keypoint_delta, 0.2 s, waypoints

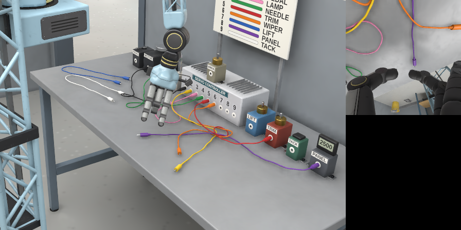R -34 779 1580, -25 97 -5, -3 -6 -100, 24, tips 0 -25 158, 30 123 158, 0 23 160, -30 124 157. Camera 866, 2 45 89, 100 -4 0

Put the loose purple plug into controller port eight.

R488507482493501481522499476t500500500i500503497m500501500r500500500
